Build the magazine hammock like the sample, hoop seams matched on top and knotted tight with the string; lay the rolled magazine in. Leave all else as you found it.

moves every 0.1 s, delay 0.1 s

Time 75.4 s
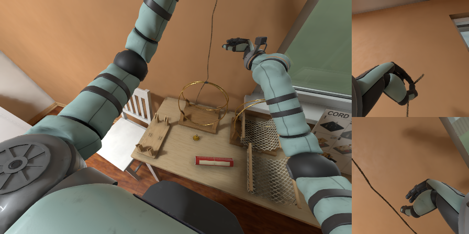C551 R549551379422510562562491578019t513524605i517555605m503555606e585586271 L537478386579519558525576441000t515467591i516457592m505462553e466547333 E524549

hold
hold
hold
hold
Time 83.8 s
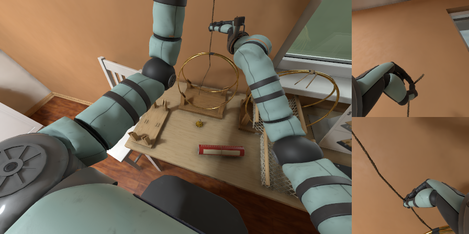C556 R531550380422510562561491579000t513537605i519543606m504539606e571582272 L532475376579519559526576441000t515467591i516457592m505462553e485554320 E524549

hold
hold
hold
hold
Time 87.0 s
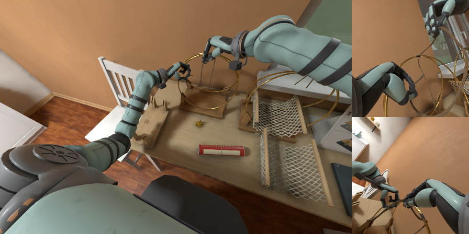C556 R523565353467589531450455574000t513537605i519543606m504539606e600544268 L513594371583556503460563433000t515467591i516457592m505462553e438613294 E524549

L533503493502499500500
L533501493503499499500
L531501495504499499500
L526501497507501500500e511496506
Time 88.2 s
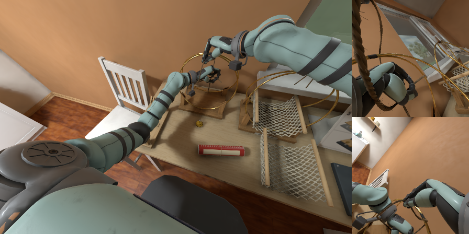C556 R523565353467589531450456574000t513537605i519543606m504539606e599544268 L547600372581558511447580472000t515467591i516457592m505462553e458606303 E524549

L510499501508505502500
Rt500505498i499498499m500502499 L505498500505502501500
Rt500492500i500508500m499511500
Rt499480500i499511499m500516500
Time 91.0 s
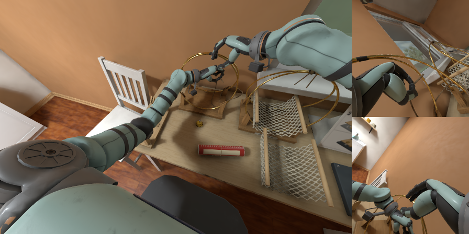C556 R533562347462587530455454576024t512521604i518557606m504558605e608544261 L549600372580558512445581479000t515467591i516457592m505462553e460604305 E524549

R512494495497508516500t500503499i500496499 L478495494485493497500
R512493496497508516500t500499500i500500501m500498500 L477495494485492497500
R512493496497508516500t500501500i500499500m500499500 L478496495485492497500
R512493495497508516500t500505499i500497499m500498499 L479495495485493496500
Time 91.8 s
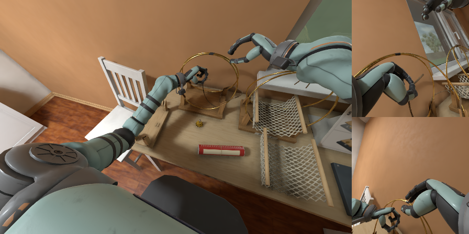C556 R543557344433565537499450586018t513525604i518554605m504555605e616555250 L530597368584554505460568439000t515467591i516457592m505462553e440611298 E524549

R511494495497508515500 L470490493497497499500
R511494495497508516500 L471488493498497498500
R511494495497508516500 L476482492500497499500
R511494495497508516500 L482476492501497500500
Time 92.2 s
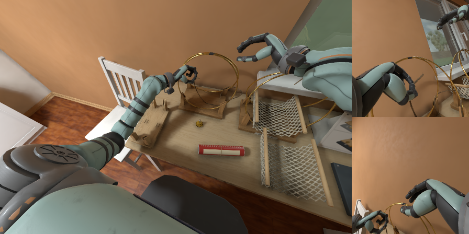C556 R548554343424550543521456588019t513523605i518555606m504555605e617565246 L517593366585553507465565433000t515467591i516457592m505462553e430612294 E524549

R511493495497508516500 L491471493502498500500
R512494496497508516500 L498468495504499500500
R511494496497508515500 L501467495505498500500e507496509
R510495496497508514500 L502467495505498500500e509496509
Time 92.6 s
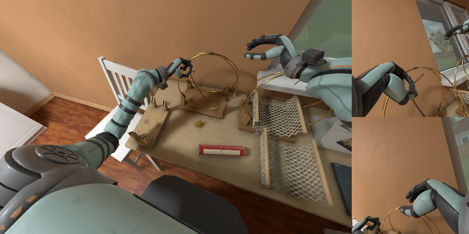C556 R553551342420533550541468586019t513523605i518555606m504555605e616575243 L512581364584553512467567434000t515467591i516457592m505462553e426610296 E524549

R508495496498506512500 L502466495505498500500e508493512
R505496497499504508500 L502467494505499501500e507492513
R502497498499503504500 L502467494505499500500
L502467495505498500500
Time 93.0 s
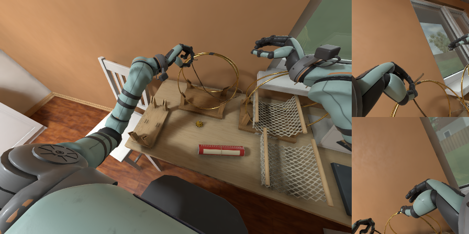C556 R557550341420521557553480582019t513523605i518555606m504555605e613582241 L513567362583553518468572438000t515467591i516457592m505462553e429608300 E524549

L502470495504498500500
L501476496503499500500
R500498498 L500486497502499500500
L500494498
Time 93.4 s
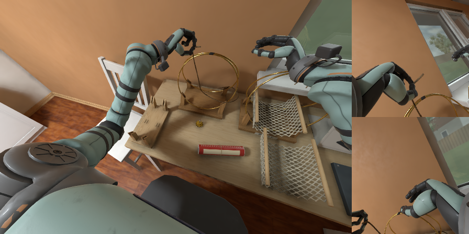C556 R557549341421520558554481582019t513523605i518555606m504555605e612583242 L514555361582552523469575442000t515467591i516457592m505462553e431603305 E524549

hold
hold
hold
hold
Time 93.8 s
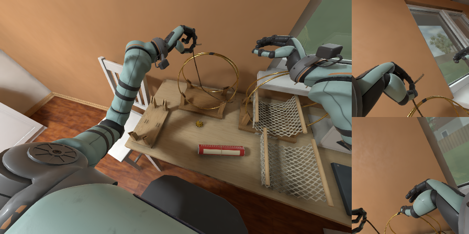C556 R557549340421520558554481582019t513523605i518555606m504555605e612583242 L514554360582551524470576442000t515467591i516457592m505462553e431603306 E524549

L500499499
hold
L500499499
hold
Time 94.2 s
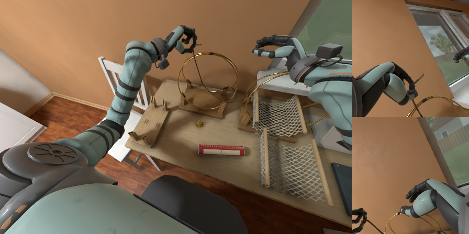C556 R557549340421520558554481582019t513523605i518555606m504555605e612583242 L514554360582551524470576442000t515467591i516457592m505462553e431603306 E524549

hold
hold
hold
hold
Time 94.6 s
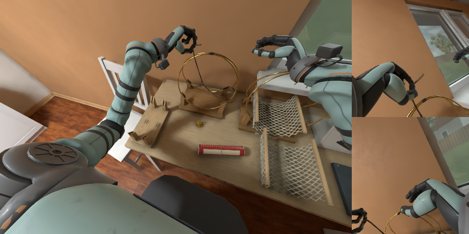C556 R557549340421520558554481582019t513523605i518555606m504555605e612583242 L514554361582551524470576442000t515467591i516457592m505462553e431603306 E524549

hold
hold
hold
L501497500
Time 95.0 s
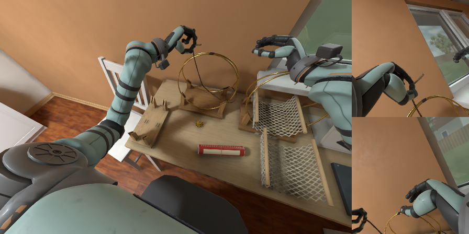C556 R557549340421520558554481582019t513523605i518555606m504555605e612583242 L514554361582551524470576442000t515467591i516457592m505462553e431603306 E524549

L502494501
L504492502500499499500
L506490503500498498500
L508487505500498498500
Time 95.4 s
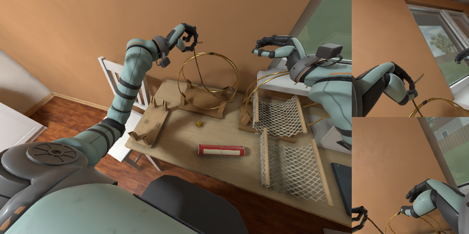C556 R557549340421520558554481582019t513523605i518555606m504555605e612583242 L515553361583551525471576442000t515467591i516457592m505462553e433602307 E524549

L510485506500497498500
L512483507500496497500
L513480508500496497500
L515478510500496496500
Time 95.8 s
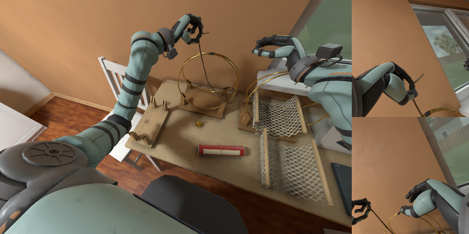C556 R557549340421520558554481582019t513523605i518555606m504555605e612583242 L520547365583548528476577440000t515467591i516457592m505462553e440600310 E524549

L516476511500496496500
L517475511500495496500
L517474512500495495500
L517474511500495495500
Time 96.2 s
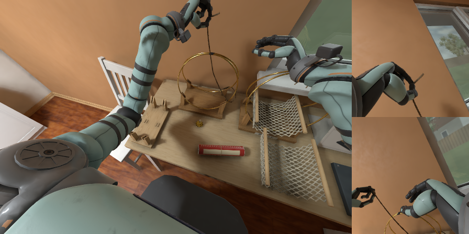C556 R557549340421520558554481582019t513523605i518555606m504555605e612583241 L527537370584544533484577439000t515467591i516457592m505462553e451595314 E524549

L517474511500495496500
L517474511500495496500
L516474511500496495500
L515475510499496496500
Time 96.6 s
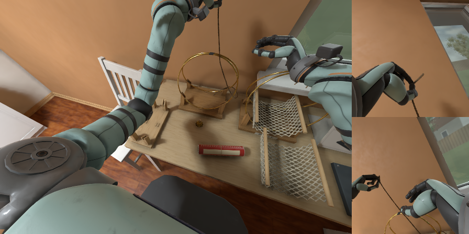C556 R557549340421520558554481582019t513523605i518555606m504555605e612583241 L535526376584538538493578438000t515467591i516457592m505462553e463588317 E524549

R499499499 L515475509499497496500
L515474509500497496500
L514474509500497496500
L513475508500498496500
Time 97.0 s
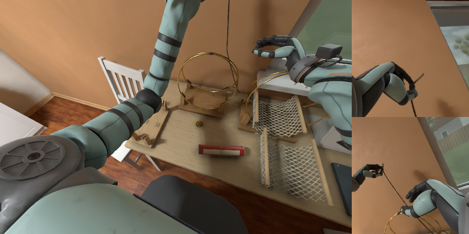C556 R557549340421520558554481582019t513523605i518555606m504555605e612583241 L541517380585534541500577436000t515467591i516457592m505462553e472579319 E524549

L513475507500498496500e508475506
L512475507499498496500e506474506
L509474507499499496500e509475503
L508474506500500497500
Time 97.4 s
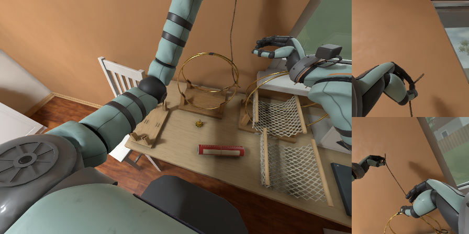C556 R557549340421520558554481582019t513523605i518555606m504555605e612583241 L548505385585529543507576436000t515467591i516457592m505462553e477568321 E524549

L507474505500499497500
L505475505500499497500
L504474504500499497500
L501474504500499497500
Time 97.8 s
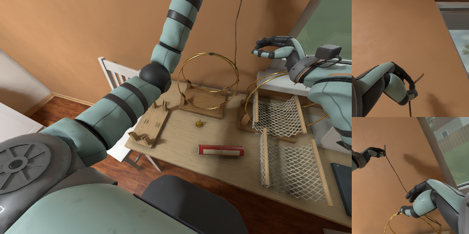C556 R557550340421520558554481582019t513523605i518555606m504555605e612583241 L552494388586526544510576435000t515467591i516457592m505462553e481557322 E524549

L499474503500500497500
L498474502501500498500
L496475502501499498500
L495475502501499498500
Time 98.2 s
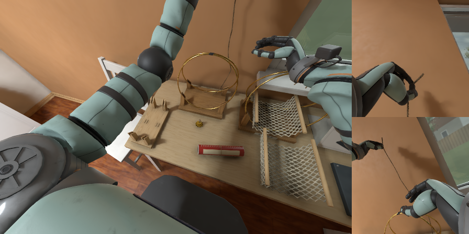C556 R557550340421520558554481582019t513523605i518555606m504555605e612583241 L553483390587522544513575436000t515467591i516457592m505462553e483547322 E524549

L494475502501499498500
L493475501
L493476501500500498500
L493478501500500498500
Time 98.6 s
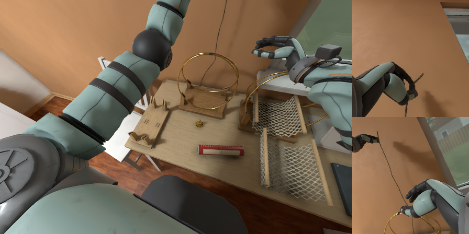C556 R557550340421520558554481582019t513523605i518555606m504555605e612583241 L551473392587520545516576436000t515467591i516457592m505462553e483537321 E524549

L493480500501499499500
L494482500501499499500
L495484500
L496487500500500499500
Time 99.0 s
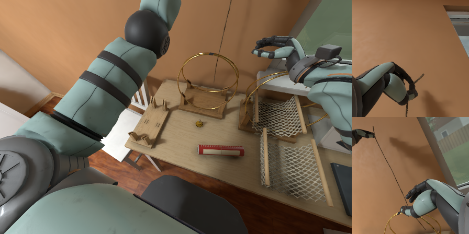C556 R557550340421520558554481582019t513523605i518555606m504555605e612583241 L549465393587518546518576437000t515467591i516457592m505462553e482529320 E524549

L496489499
L497492499501499499500
L497494499
hold
